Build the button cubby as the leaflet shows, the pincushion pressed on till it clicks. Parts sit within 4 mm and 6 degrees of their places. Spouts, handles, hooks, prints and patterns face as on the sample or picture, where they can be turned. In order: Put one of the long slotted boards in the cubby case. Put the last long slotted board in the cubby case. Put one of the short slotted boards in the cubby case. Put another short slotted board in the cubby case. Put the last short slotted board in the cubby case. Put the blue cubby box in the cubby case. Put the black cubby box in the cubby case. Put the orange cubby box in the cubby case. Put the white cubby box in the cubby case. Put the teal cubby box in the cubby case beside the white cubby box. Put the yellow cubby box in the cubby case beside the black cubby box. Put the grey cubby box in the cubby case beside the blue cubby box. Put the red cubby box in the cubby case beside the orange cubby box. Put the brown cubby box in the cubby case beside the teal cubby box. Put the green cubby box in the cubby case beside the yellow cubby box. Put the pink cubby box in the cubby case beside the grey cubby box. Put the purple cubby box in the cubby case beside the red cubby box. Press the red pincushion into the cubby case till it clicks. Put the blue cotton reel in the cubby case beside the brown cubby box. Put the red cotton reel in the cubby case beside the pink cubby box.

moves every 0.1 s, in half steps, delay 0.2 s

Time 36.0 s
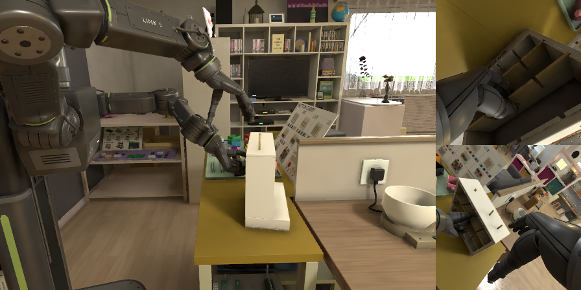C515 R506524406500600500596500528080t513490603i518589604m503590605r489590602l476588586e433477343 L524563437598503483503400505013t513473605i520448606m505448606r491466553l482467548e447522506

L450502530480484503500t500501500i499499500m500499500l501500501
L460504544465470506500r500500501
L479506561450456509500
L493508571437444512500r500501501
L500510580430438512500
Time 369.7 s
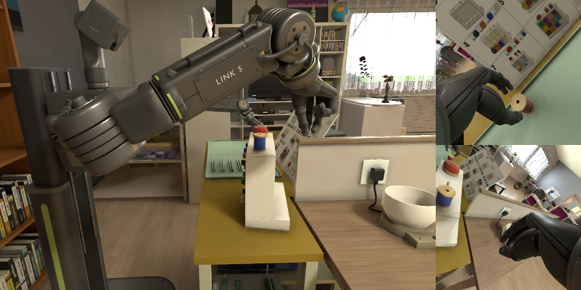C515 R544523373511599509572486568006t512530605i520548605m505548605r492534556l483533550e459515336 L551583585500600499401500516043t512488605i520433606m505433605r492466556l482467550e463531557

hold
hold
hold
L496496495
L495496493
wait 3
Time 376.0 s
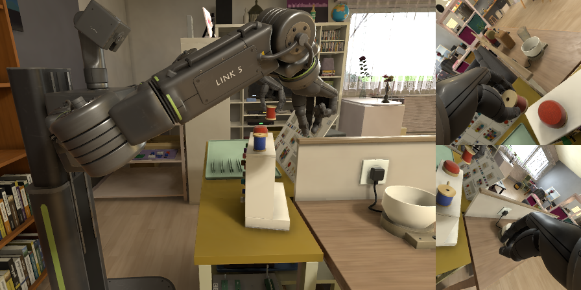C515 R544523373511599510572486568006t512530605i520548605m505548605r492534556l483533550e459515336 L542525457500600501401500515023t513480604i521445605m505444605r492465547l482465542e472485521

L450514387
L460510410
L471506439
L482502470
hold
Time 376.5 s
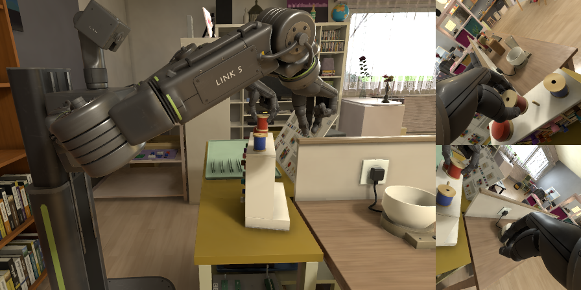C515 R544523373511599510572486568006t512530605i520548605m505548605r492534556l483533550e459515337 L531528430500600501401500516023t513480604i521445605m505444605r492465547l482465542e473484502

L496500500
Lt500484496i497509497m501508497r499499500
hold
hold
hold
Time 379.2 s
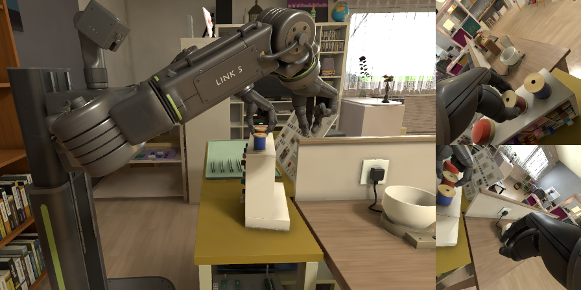C515 R544523373511599510572486568006t512530605i520548605m505548605r492534556l483533550e459515337 L529536426500600499401500516023t513480604i519445605m506444605r491464547l482465542e474486500

hold
L497498501
hold
hold
hold
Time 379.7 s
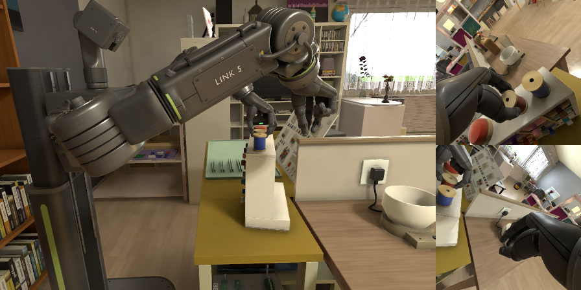C515 R544523373511599510572486568006t512530605i520548605m505548605r492534556l483533550e459515336 L529538426500600499401500516023t513480604i519445605m506444605r491464547l482465542e475487500

Lt500483496i500508498m499507498
hold
Lt500486497i500507498m499506498
L498500504t501494499i499503499m500503499
Lt501501500i499499500m501500500
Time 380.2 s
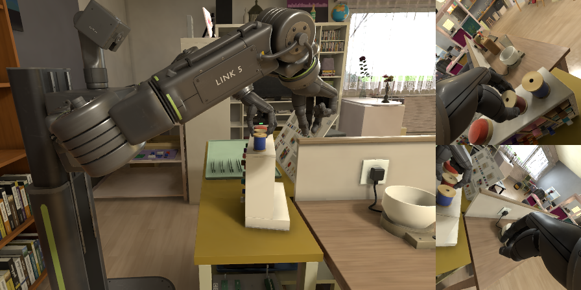C515 R544523373511599510572486568006t512530605i520548605m505548605r492534556l483533550e459515337 L529538426500600499401500516023t511480604i520446605m505444605r491464547l482465542e475487500

L498498504t501501500i499498500m501499500
Lt501502500i499498500m501498500
Lt500502500i499497500m500498500
Lt500504500i500495500m500495500
Lt500508500i500489500m500490500r500500503l500501501
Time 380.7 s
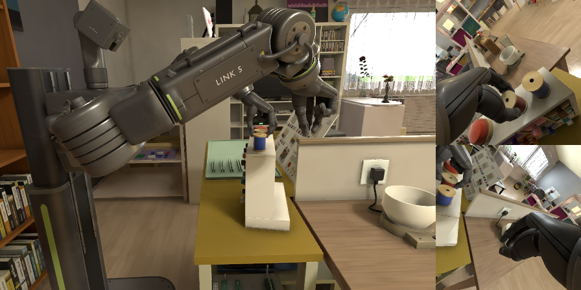C515 R544523373511599510572486568006t512530605i520548605m505548605r492534556l483533550e459515336 L529538426500600499401500516027t512483605i519444605m506442605r491464547l482465542e475487500

Lt500506500i501490500l500502504
Lm499494500r501503504l501503504
Lr500502505l501501505
Lr500500503
Lr500499503
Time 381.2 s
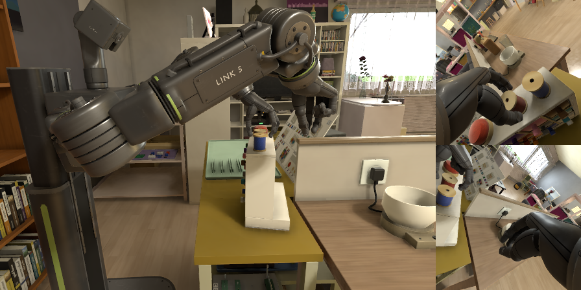C515 R544523373511599510572486568006t512530605i520548605m505548605r492534556l483533550e459515337 L529538426500600499401500516045t512490605i520432605m505432605r492466552l482467546e475487500

Lr500500502l500500502
Lr500501502
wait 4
L496490503
L496480503
L487464507
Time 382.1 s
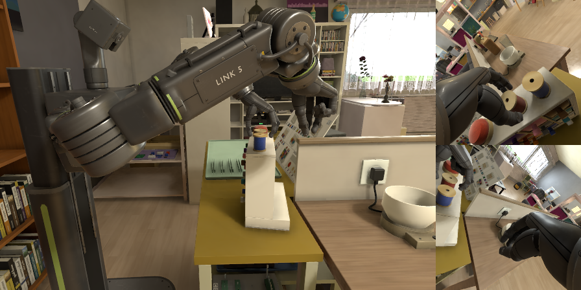C515 R544523373511599510572486568006t512530605i520548605m505548605r492534556l483533550e459515337 L529538426500600499401500516045t512490604i520432605m505432605r492466555l482467550e475487500

L475450514
L448446529
L423452542
L405470551e463458564
L399488552e460460565
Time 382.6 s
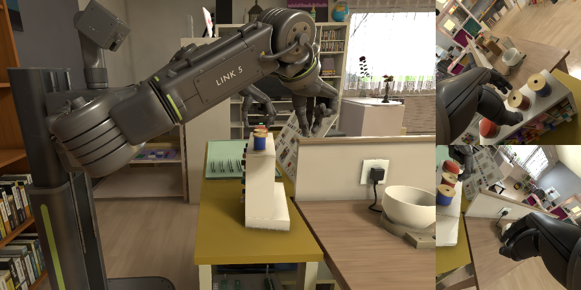C515 R544523373510599510572486568006t512530605i520548605m505548605r492534556l483533550e459515336 L524529429500600499401500516045t512490604i520432605m505432605r492466555l482467550e471481506

L413502544e462464550
L435508533e467468532
L462508520e476478515
hold
L493502505
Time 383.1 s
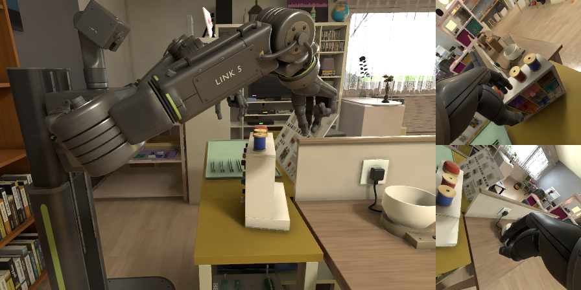C515 R544523373511599510572486568006t512530605i520548605m505548605r492534556l483533550e459515337 L507527438500600498401501516045t512490604i520432605m505432605r492466555l482467550e464474516

hold
hold
hold
hold
hold
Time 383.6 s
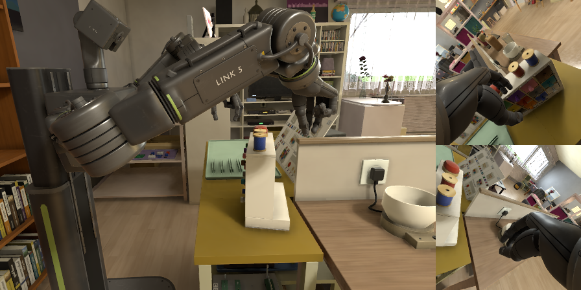C515 R544523373511599510572486568006t512530605i520548605m505548605r492534556l483533550e459515337 L505528439500600499401500516045t512490604i520432605m505432605r492466555l482467550e462472517

hold
hold
hold
hold
hold
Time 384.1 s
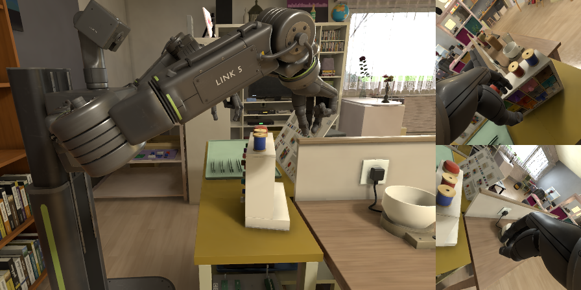C515 R544523373511599510572486568006t512530605i520548605m505548605r492534556l483533550e459515337 L505528439500600499401500516045t512490604i520432605m505432605r492466555l482467550e462472517

done
